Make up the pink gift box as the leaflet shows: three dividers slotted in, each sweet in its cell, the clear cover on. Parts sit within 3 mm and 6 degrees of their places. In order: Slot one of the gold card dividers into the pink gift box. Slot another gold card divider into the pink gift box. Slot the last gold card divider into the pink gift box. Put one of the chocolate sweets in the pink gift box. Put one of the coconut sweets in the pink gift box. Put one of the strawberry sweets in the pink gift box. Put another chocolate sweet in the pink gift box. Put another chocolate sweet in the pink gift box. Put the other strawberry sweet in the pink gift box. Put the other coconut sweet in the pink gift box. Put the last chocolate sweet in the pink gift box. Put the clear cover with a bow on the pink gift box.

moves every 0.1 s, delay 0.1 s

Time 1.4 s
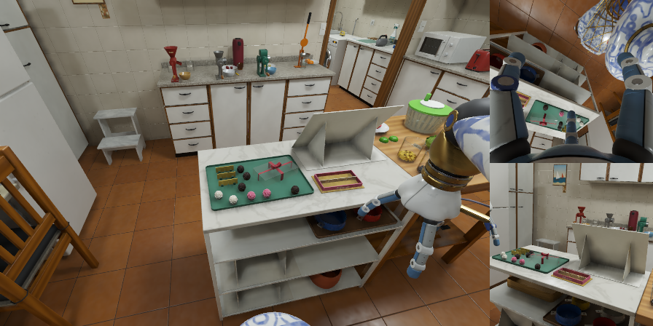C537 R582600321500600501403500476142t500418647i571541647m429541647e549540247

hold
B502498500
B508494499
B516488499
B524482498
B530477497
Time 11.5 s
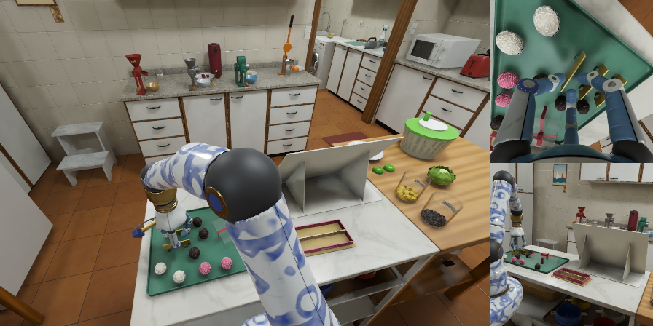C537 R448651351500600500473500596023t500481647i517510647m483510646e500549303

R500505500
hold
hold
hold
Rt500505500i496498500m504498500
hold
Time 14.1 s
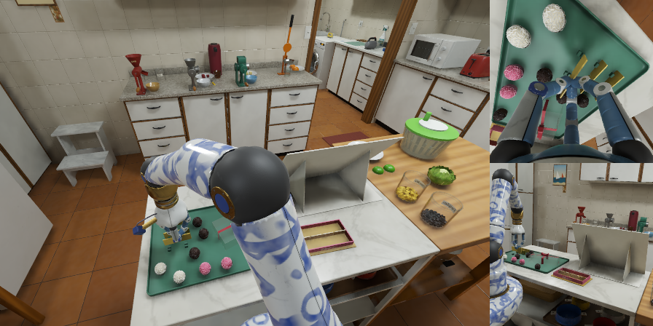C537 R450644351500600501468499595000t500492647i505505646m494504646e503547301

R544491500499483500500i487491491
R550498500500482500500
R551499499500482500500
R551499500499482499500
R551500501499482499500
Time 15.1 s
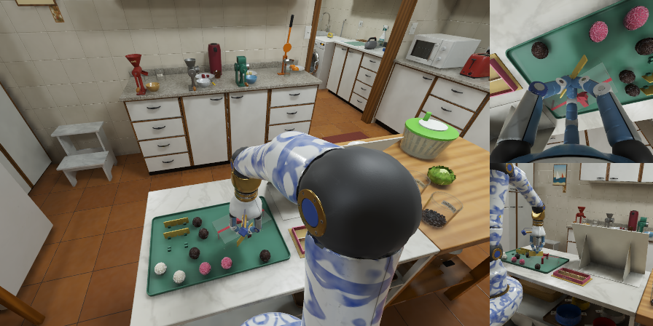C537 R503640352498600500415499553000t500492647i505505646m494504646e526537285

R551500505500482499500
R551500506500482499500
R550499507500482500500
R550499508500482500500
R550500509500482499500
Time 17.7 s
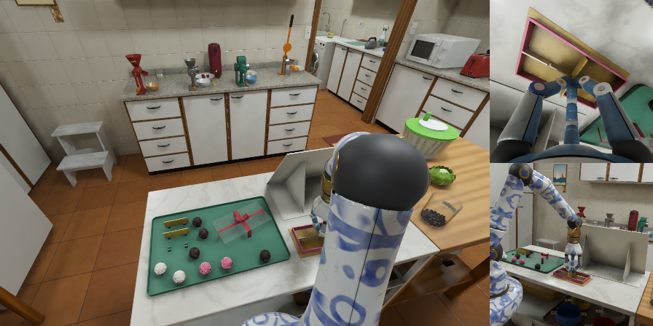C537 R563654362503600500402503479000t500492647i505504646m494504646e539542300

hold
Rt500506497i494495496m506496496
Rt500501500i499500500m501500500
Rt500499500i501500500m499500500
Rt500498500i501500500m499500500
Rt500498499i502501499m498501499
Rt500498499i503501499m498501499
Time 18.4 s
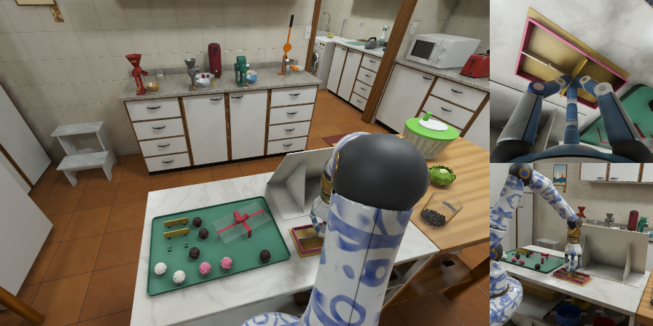C537 R563654362503600500402503479003t500489648i506506647m492506647e539542300

Rt500496499i505502500m496502500
hold
Rt500498500i503501501m497501501
Ri502500500
hold
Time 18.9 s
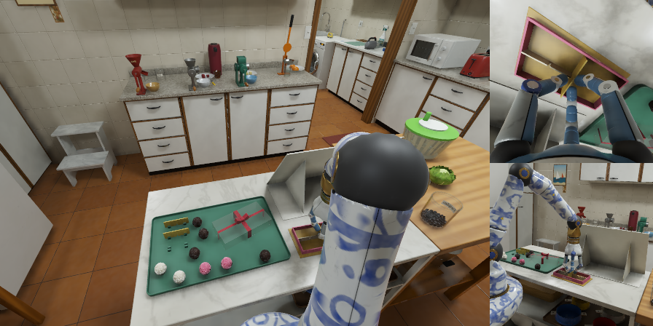C537 R563654362503600500402503479012t500485646i512507647m488508647e539542300

hold
R500491500t500495500i505502500m495502500
R498482500
R489476498500506500500
R477476496500512500500t500499500
R464485494500516500500
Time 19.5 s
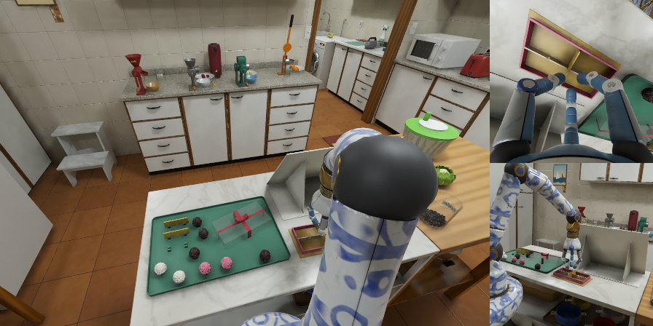C537 R559646361503600500401503486022t500480647i517509646m483509647e537540296

R455495493500518500500
R451499493500518501500
R450500492500518501500
R450500493500518501500
R450500494500518501500
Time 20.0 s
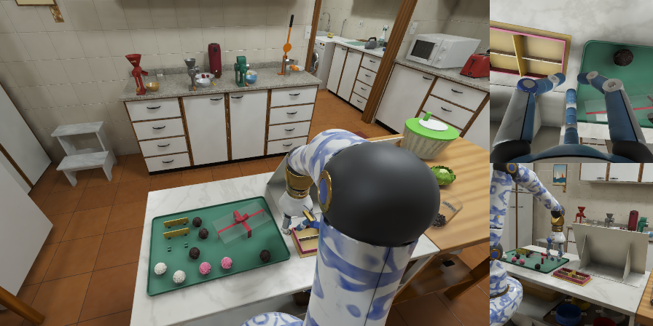C537 R534643357503600500402503519023t500480647i517509646m483510647e531538288

R450500494500518501500
R451500495500518501500
R450500498500518501500
R450500500500518501500
R450500502501519501500
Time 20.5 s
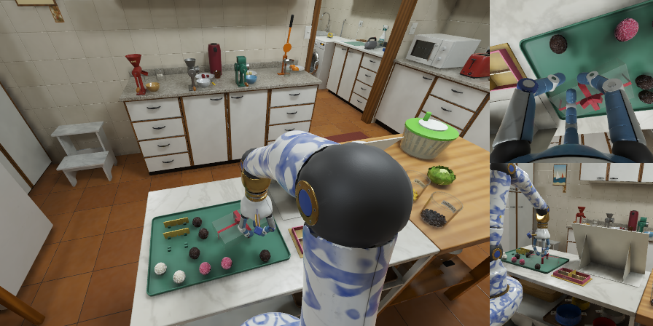C537 R506643354503600499414503552023t500480647i517509646m483510647e526538288

R450500503501518502500
R450500504500518502500
R450500506500518501500
R450500508501518501500
R451500509501518501500
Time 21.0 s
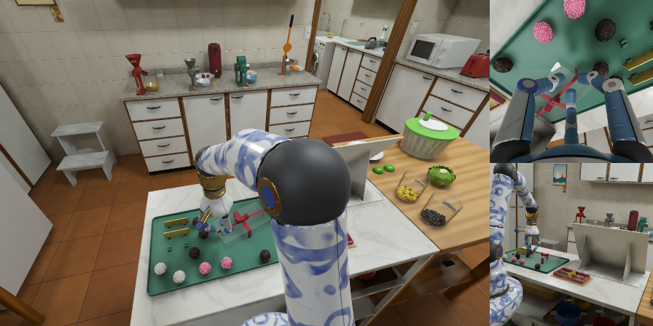C537 R478643356501600499437502578023t500480647i517509646m483510647e517541296

R452500509501518501500
R452501509501518501500
R455503509501517501500
R461505508501514501500
R472506506501509501500
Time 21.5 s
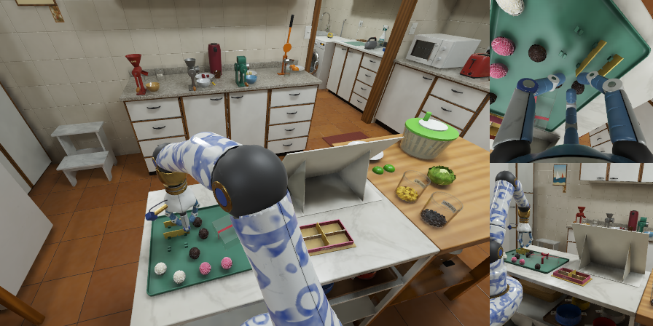C537 R452644360501600499466501594023t500480647i517509646m483510647e503549304

R483507504501505501500
R492504502
hold
hold
hold
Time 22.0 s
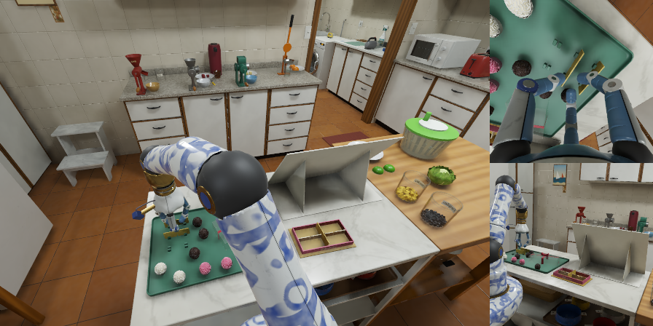C537 R445646362500600500473500596023t500480647i517509646m483510647e497553307

R501509500
R501517499
R500518500500501500500
R500514500
hold
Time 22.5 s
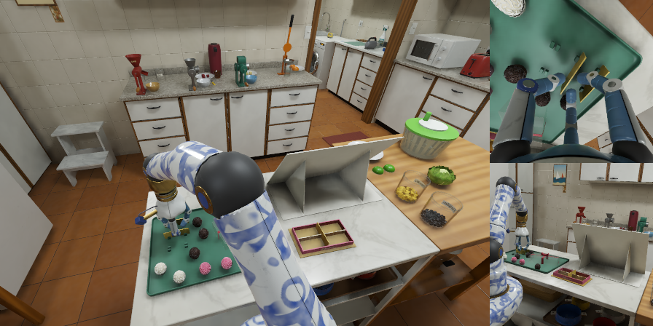C537 R445653362500600500474500596023t500480647i517509646m483510647e496555309

R500502500
R500500500
hold
Rt500503500i498499500m503499500
Rt500505500i496498500m505498500
Rt500505500i496498500m505498500
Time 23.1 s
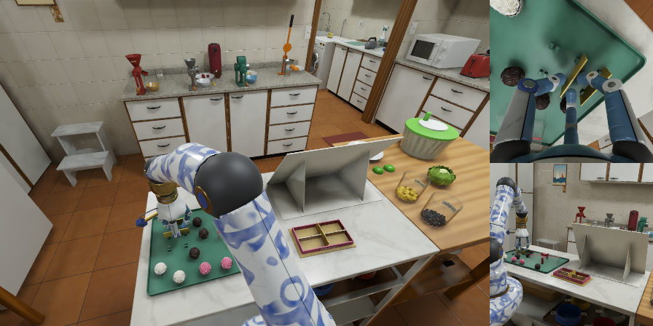C537 R445654362500600500474500596020t500482647i516509647m484509647e495555309

Rt500505500i496498500m505497500
Rt500505500i496498500m505497500
Rt500505500i496498500m505497500
Rt500505500i495498500m505497500
Rt500501500i495497500m505497500
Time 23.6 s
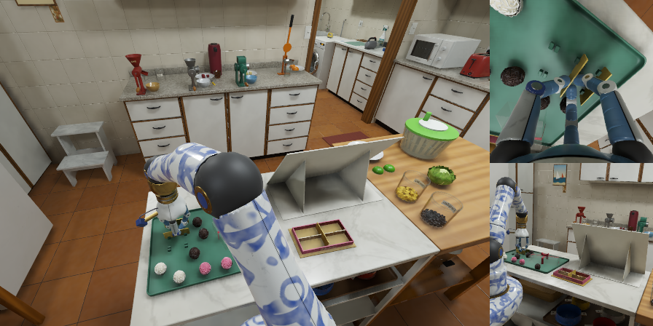C537 R445654362500600500474500596006t500490647i510506647m491506647e496555309

Ri495497499m500499499
Rt500499499i495496499
Rt500507497i495497497m507495496
Rt500512495i492494494m513492493
Rt500514493i488492491m516491490
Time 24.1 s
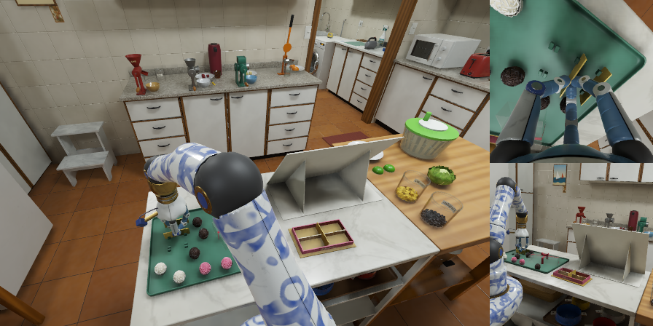C537 R445654362500600500474500596001t500490647i506504647m493504647e496555309

Rm514491491
Rt500512494m513490491
Rt500511494
hold
R500498500
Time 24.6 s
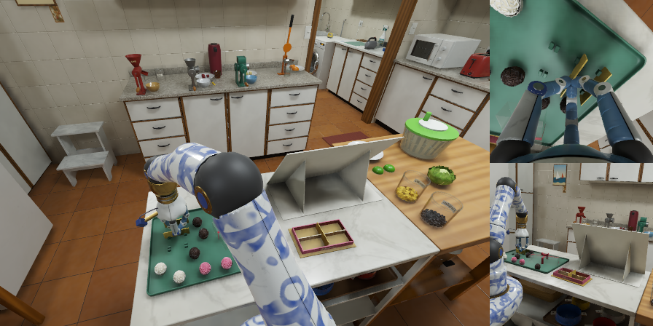C537 R445654362500600500474500596000t500491647i506504646m494504646e495555309

R500491500
R501482500500499500500
R505473499500494500500
R512469497500489500500i487492491m514491491
R527478494500486500500
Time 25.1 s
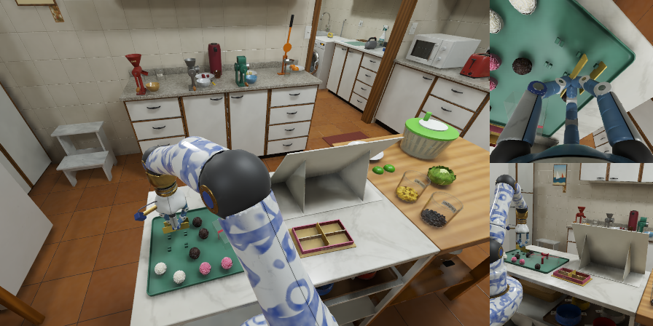C537 R447645361499600500468500595000t500491647i506504646m494504646e498553307

R541490491500483500500
R547497490500482499500
R548499490500481499500
R548500490499481499500
R548500491499482499500
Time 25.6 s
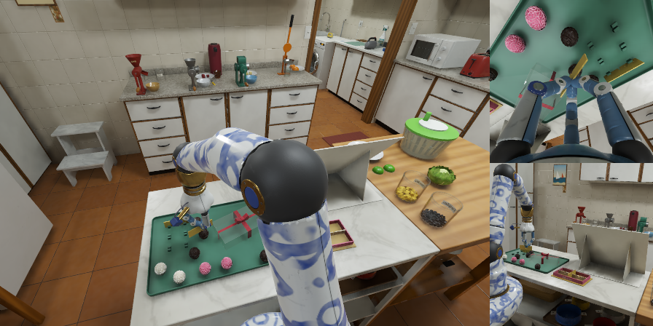C537 R470640357499600501438498579000t500491647i506504646m495504647e512543298

R548500492500482499500
R548500493500482499500
R548500495500482499500
R548500497500482499500
R549499499500482499500
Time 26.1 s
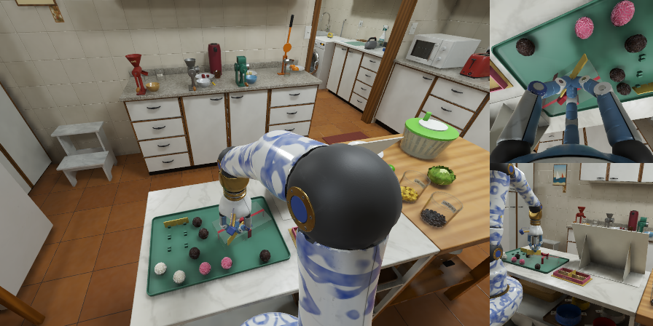C537 R496641353499600502415498553000t500491647i506504646m495504647e523538288

R549499501500482499500
R548500503500481499500
R548500505500481499500
R548500507500482499500
R548500507500482499500
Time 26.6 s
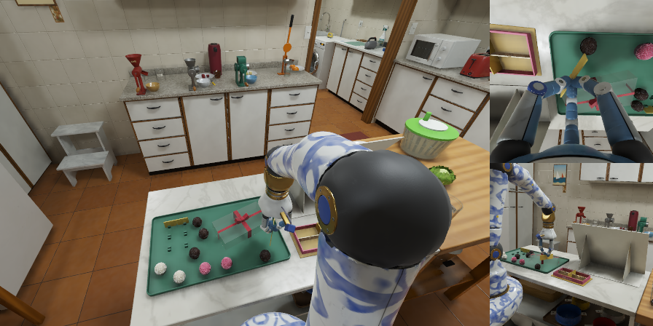C537 R523640355499600502402498520000t500491647i506504646m495504647e529537283

R548500507500482499500
R547501507500482499500
R540508507501483499500
R531515506501486499500
R521516503500491499500
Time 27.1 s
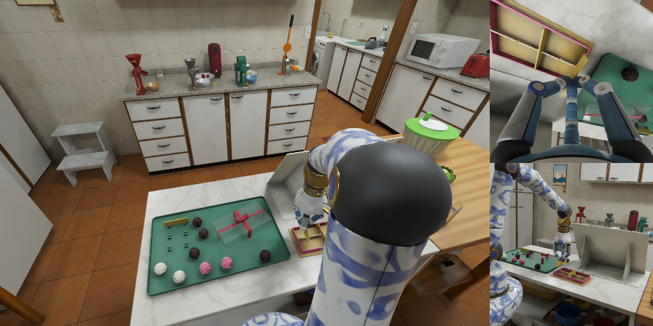C537 R548643359499600503401499487000t500491647i506504646m495504647e534538288

R513513502500495499500
R506507501
hold
hold
hold
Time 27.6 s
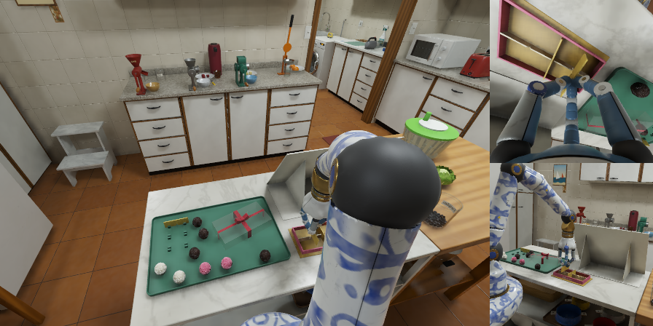C537 R553648360499600502402500480000t500491647i506504646m495504647e536539293

R499504499501500499500
R499508499
R499509499
R500509500
R500509500
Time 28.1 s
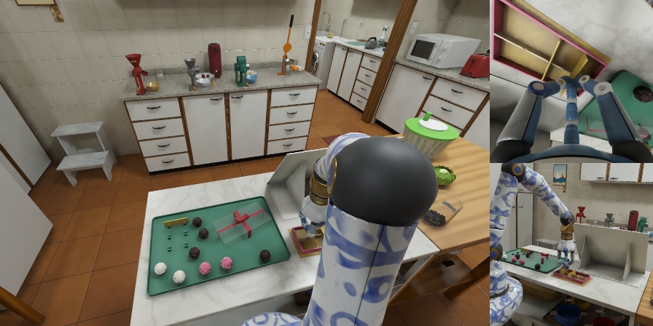C537 R552651360500600503402501480000t500491647i506504646m495504647e535540294

R500508500
R500505500
hold
hold
hold
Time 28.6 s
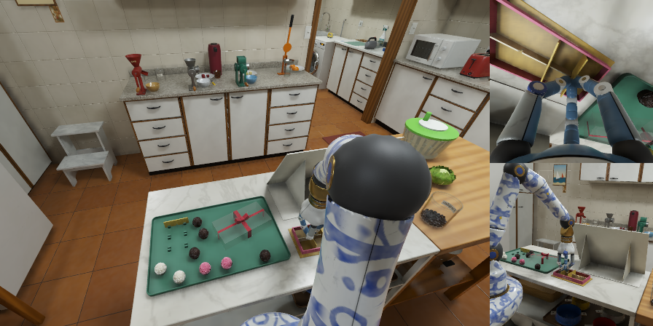C537 R552654360500600503402501480000t500491647i506504646m495504647e536540296

Rt500506497i494496496m507495496
Rt500499500i499500500m501500500
Ri501500500m499500500
Rt500499500i501501500m499501500
Rt500499499i502501499m498501499
Rt500498499i502501499m498501499
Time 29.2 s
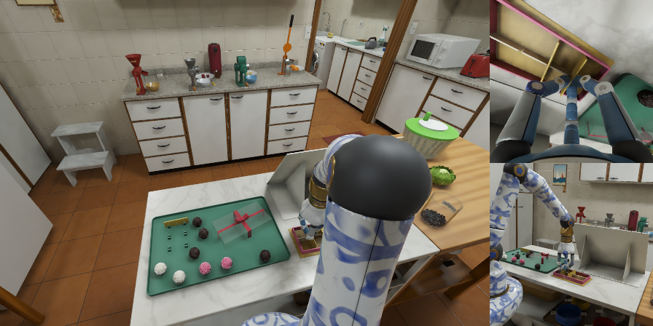C537 R552654360500600503402501480003t500489647i507505647m493505647e536540296

Rt500496500i504502500m495502500
hold
Rt500499500
Ri502500500
Ri501500500
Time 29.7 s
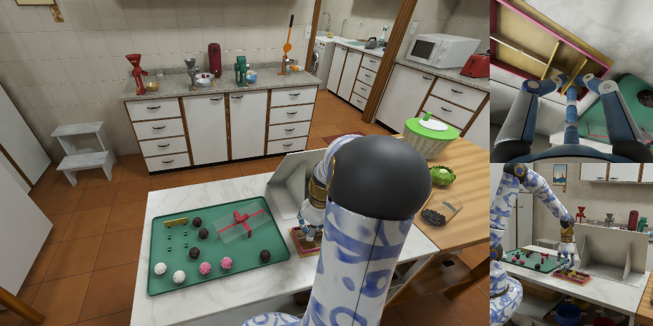C537 R552654360500600503402501480012t500485647i512507646m488508647e536540296

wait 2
R500491500t500495500i505503500m495502500
R499481500500501500500
R496471500500506500500i504502500
R491466501499512500500
R475475503499516500500
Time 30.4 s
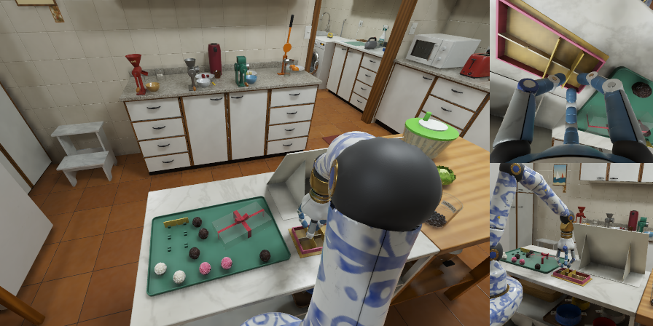C537 R552646360500600504401501484022t500481646i516510646m484509647e535539291

R459489506500518500500
R452497507500518501500
R451499507499518501500
R451500506499518501500
R450500507500518501500
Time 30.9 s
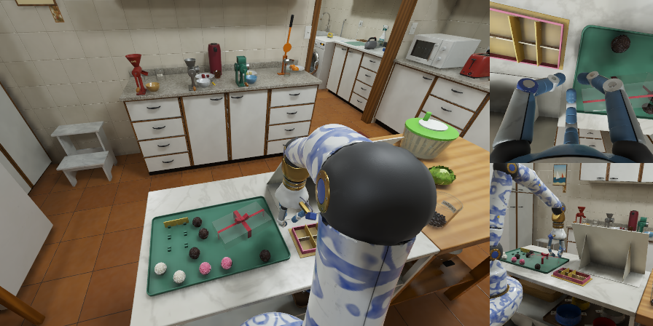C537 R531639362501600502401501517023t500481646i517510646m483510647e530538289

R451500506500518501500
R451500506500518501500
R451500507500518501500
R451500507500518501500
R451500506500518501500
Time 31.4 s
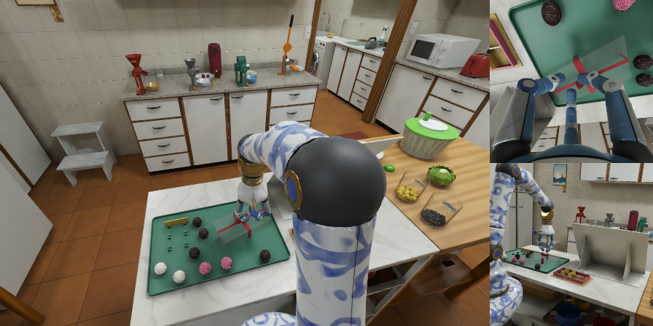C537 R503639365501600501413500550023t500481646i517510646m483510647e523540295

R451500506500518501500
R451500507500518501500
R451500507501518501500
R451500506501518501500e474512511
R451500506500518501500e472514511
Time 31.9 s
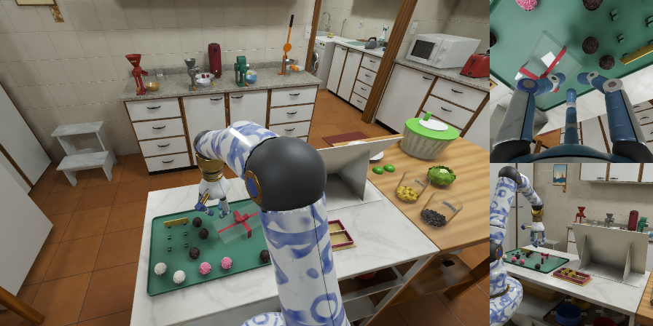C537 R475639369501600500435500576023t500481646i517510646m483510647e512545303

R451500506500517501500
R452502506501517501500
R458508506501516501500
R466514505500514501500
R477516503500509501500
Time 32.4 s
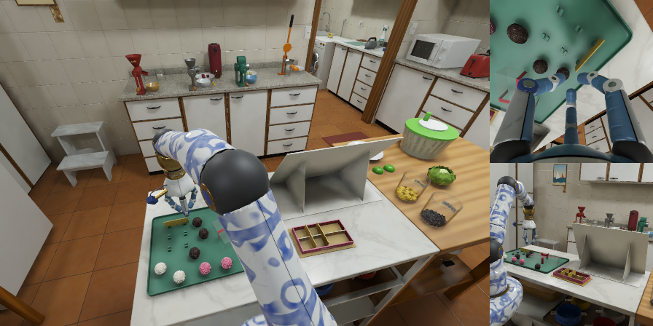C537 R449641372500600500464500593023t500481646i517510646m483510647e496555310

R486513502501505501500
R494507501
hold
R501500500
hold
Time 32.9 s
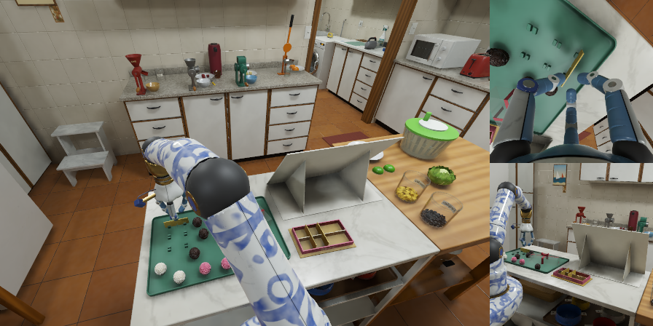C537 R442646373500600500473500596023t500481646i517510646m483510647e491560312

R501501500
R500505500
R500509500
R500512500
R501513500
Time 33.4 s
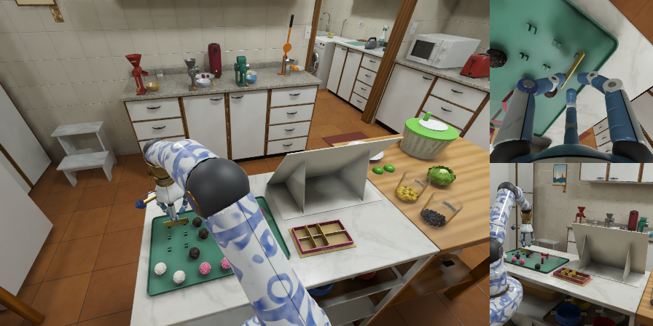C537 R442649373500600500473500596023t500481646i517510646m483510647e491560313

R501512499
R500509500
R500504500
hold
hold
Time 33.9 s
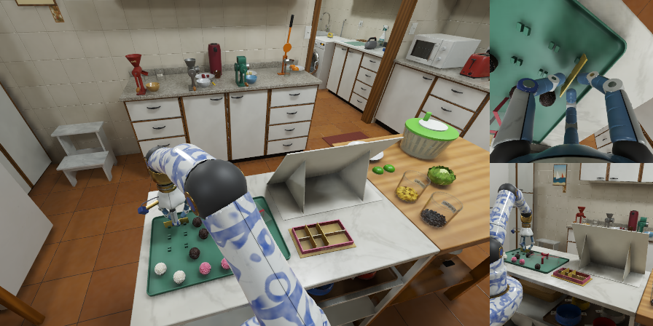C537 R442654373500600500473500596023t500481646i517510646m483510647e490562314

Rt500505500i496498500m505497500
hold
R500500500t500505500i496498500m505497499
Rt500505500i496498500m506497499
Rt500505500i496498500
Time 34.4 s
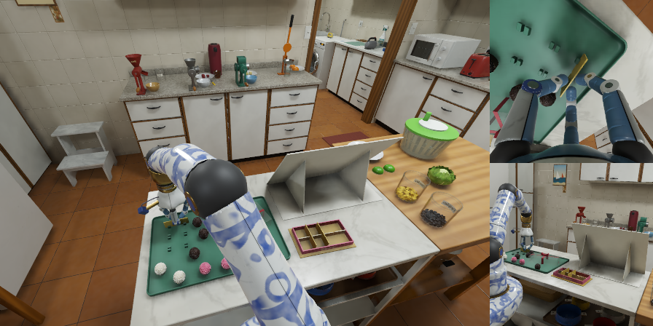C537 R442654373499600500473500596012t500486647i513508646m488507647e490562314

Rt500505500i496498500m504498500
Rt500505500i496497500m504498500
Rt500499500i496497500m499500500
Ri495497500
Rt500499499i494496499
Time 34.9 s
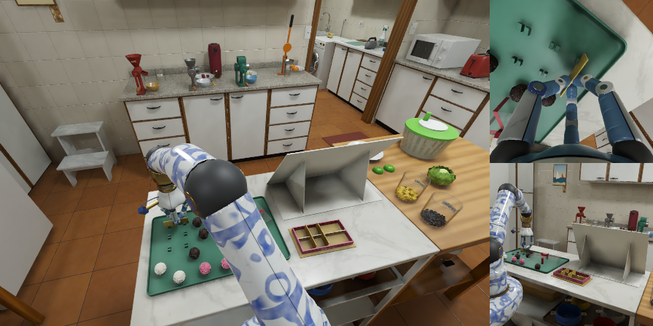C537 R442654373499600500473500596004t500489647i509505647m491506647e490562314

Rt500507497i495497496m506496497
Rt500512495i492495493m512493494
Rt500514493i489492491m515491491
Rt500512494
Rm512492492
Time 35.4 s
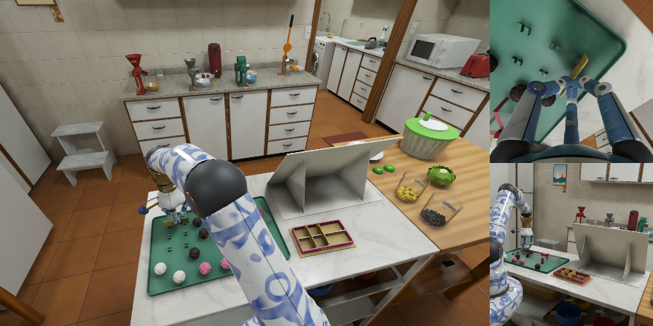C537 R442654372499600500473500596000t500491646i506504646m494504646e490562314

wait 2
R500490500
R500479500
R500467500500496500500
R503460500500490500500
R519465498500487500500i490491492m512491492
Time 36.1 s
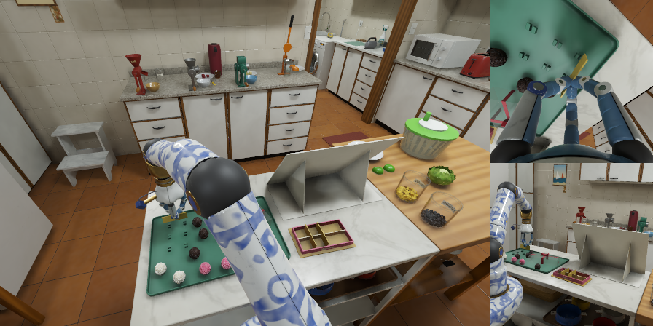C537 R442645373499600500471500596000t500491646i506504646m494505646e492559312

R536476497500486500500
R547487497500485500500
R552496497500484499500
R553499496499484499500
R554500495499485499500
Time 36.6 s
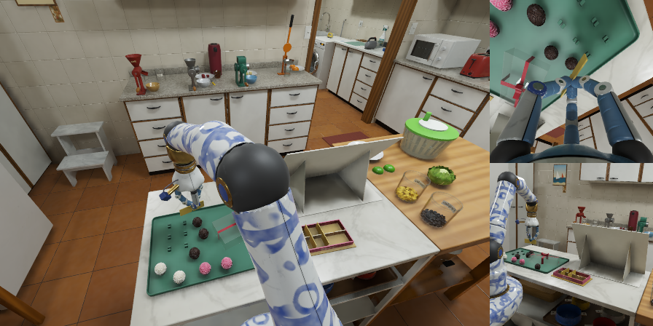C537 R462634371499600501445498584000t500491646i506504646m494504646e505549306

R554500496500485499500
R554500496500485499500i490491493m511490492
R554500496499485499500
R553499496499485499500
R553500496500485499500
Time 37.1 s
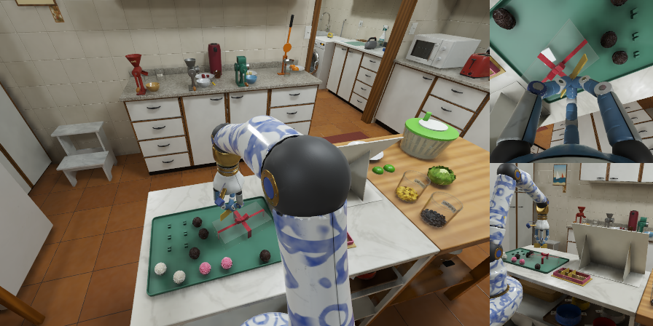C537 R491634369499600501423499564000t500491646i506504646m494504646e519542298

R554500496500485500500
R554499496500484500500
R553500496500484499500
R553500496500485499500
R553499496500485499500
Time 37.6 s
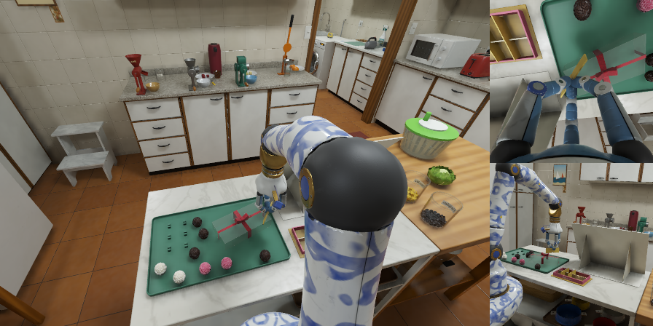C537 R521634368499600502408498539000t500491646i506504646m494504646e528539292

R554500496500485499500i491491493m511490491
R553500496500484499500
R553500496500484499500
R553500496500485499500
R554501496501485499500
